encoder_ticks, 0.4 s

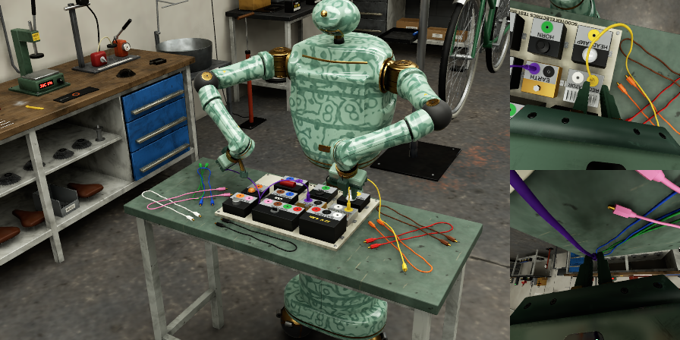R joints 92 36 -125 104 -141 127 129, 344 -328 933, -34 -64 -69, 94 -30 -17, 10. L joints 91 43 -107 98 -101 98 19, 382 205 969, -42 -10 -90, 0 99 -11, 20. Torso joints 395. Base. Camera 1938 888 1877, -75 -51 -43, -54 84 -5
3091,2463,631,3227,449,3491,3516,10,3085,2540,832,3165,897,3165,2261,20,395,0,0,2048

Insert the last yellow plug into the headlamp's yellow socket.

3135,2524,716,3308,560,3466,3399,0,3083,2706,908,3318,886,3022,2286,40,395,0,0,2048
